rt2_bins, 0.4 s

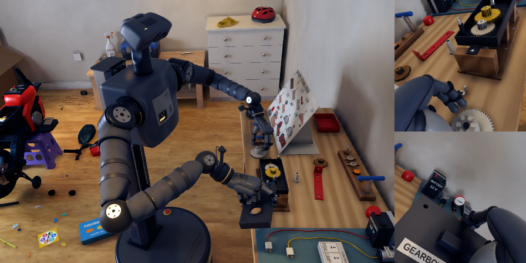R 561 -190 190, 34 3 -94, 93 14 34, 88, tips 15 -2 124, 24 101 125, 6 100 126, -10 43 56, -22 41 51. L 433 295 51, -12 -26 -96, -92 40 0, 46, tips 15 -16 125, 23 -77 126, 6 -77 125, -10 -41 66, -21 -39 60. Base. Camera 744 -943 990, -38 74 -56, 90 42 -6

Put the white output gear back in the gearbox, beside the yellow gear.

0 128 128 128 128 128 128 61 128 128 128 128 128 128 128 128 128 128 128 128 128 128 128 128 128 114 128 128 129 132 128 128 128 128 128 128 128 128 128 128 128 128 128 128 128 128 128 128
